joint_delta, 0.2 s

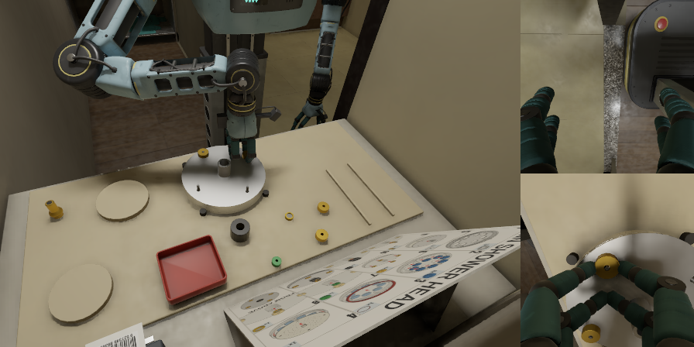R joints 33 48 -60 129 52 -98 78, 326 -149 855, 0 0 -100, 99 -17 0, 20, tips 18 -18 130, 19 18 131, -19 5 126, -19 -6 126. L joints -61 32 -14 98 5 -32 120, 0 310 578, 0 0 -100, 0 -100 0, 112, tips 19 66 131, 19 -66 131, -19 -66 131, -19 66 131. Torso joints 721. Base. Camera 819 -359 1358, -60 33 -73, 41 91 8

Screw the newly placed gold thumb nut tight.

R485494513504492490583486t500512496i500482492m500496498r500504498 B500500500
